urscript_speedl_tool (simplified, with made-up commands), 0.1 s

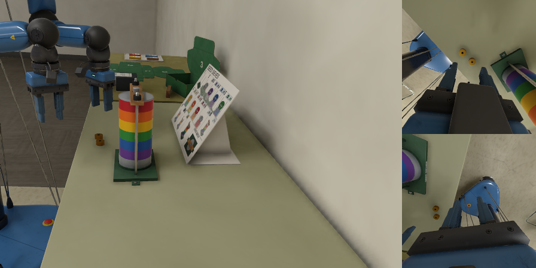R -391 350 878, 0 100 0, -75 0 -66, 38. L -306 377 1090, 3 100 4, 82 0 -57, 54. Base. Camera 513, 4 38 92, 100 -9 0

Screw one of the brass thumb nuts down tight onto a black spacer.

right: speedl(in_tool([0.000, 0.000, 0.000, 0.00, 0.00, 0.00]), a=5)
right: rq_move(152)
left: speedl(in_tool([0.013, -0.068, 0.158, 0.05, -0.12, -0.71]), a=5)
left: rq_move(109)
set_base([0.000, 0.000, 0.00])
